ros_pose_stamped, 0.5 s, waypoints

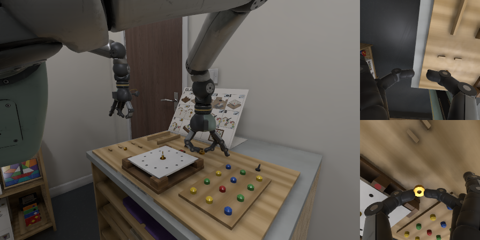R 568 -94 49, 1 -1 -100, 75 -66 1, 14, tips 0 -18 129, 23 85 141, 0 14 131, -23 85 141. L 486 325 125, 0 -1 -100, 7 -100 1, 20, tips 0 20 128, 23 -101 131, 0 -17 130, -23 -101 131. Base. Camera 93 -452 303, 69 69 -22, 71 -71 0
right_pose: {position: {x: 0.5678, y: -0.0942, z: 0.0486}, orientation: {x: 0.911, y: 0.413, z: 0.004, w: 0.006}}
right_gripper: {position: 0.0145}
right_thumb: {thumb_x: 0.0000, thumb_y: -0.0180, thumb_z: 0.1286}
right_index: {index_x: 0.0230, index_y: 0.0855, index_z: 0.1411}
right_middle: {middle_x: 0.0000, middle_y: 0.0142, middle_z: 0.1306}
right_ring: {ring_x: -0.0230, ring_y: 0.0854, ring_z: 0.1411}
left_pose: {position: {x: 0.4863, y: 0.3245, z: 0.1250}, orientation: {x: 0.999, y: 0.033, z: -0.002, w: 0.003}}
left_gripper: {position: 0.0198}
left_thumb: {thumb_x: 0.0000, thumb_y: 0.0202, thumb_z: 0.1283}
left_index: {index_x: 0.0230, index_y: -0.1006, index_z: 0.1311}
left_middle: {middle_x: 0.0000, middle_y: -0.0173, middle_z: 0.1297}
left_ring: {ring_x: -0.0230, ring_y: -0.1008, ring_z: 0.1309}
base: {forward: 0.0000, left: 0.0000, turn_left: 0.000}

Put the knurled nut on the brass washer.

right_pose: {position: {x: 0.4531, y: -0.0423, z: 0.0944}, orientation: {x: 0.785, y: 0.619, z: 0.002, w: 0.004}}
right_gripper: {position: 0.0006}
right_thumb: {thumb_x: 0.0000, thumb_y: -0.0149, thumb_z: 0.1269}
right_index: {index_x: 0.0230, index_y: 0.0890, index_z: 0.1399}
right_middle: {middle_x: 0.0000, middle_y: 0.0105, middle_z: 0.1292}
right_ring: {ring_x: -0.0230, ring_y: 0.0889, ring_z: 0.1399}
left_pose: {position: {x: 0.4854, y: 0.3244, z: 0.1255}, orientation: {x: 0.999, y: 0.033, z: -0.002, w: 0.003}}
left_gripper: {position: 0.0158}
left_thumb: {thumb_x: 0.0000, thumb_y: 0.0190, thumb_z: 0.1290}
left_index: {index_x: 0.0230, index_y: -0.1024, index_z: 0.1292}
left_middle: {middle_x: 0.0000, middle_y: -0.0161, middle_z: 0.1304}
left_ring: {ring_x: -0.0230, ring_y: -0.1025, ring_z: 0.1291}
base: {forward: -0.0001, left: 0.0001, turn_left: 0.000}
